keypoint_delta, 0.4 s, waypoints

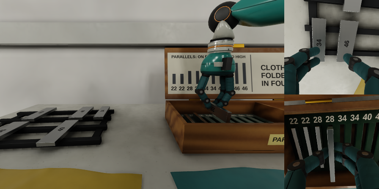R 214 103 344, -1 100 0, 100 1 0, 3, tips 0 -11 145, 12 9 146, -12 9 146. L -418 97 268, 7 100 1, 99 -7 9, 45, tips 0 32 146, 12 -31 147, -12 -31 147. Base. Head 0 12. Camera 184, 0 21 98, 100 0 0

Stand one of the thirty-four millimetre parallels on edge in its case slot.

R500509500505501500496501500t500531481i500477488m500476486 L478517498480504499489496500t500500500m500500500 B500500500 E501500
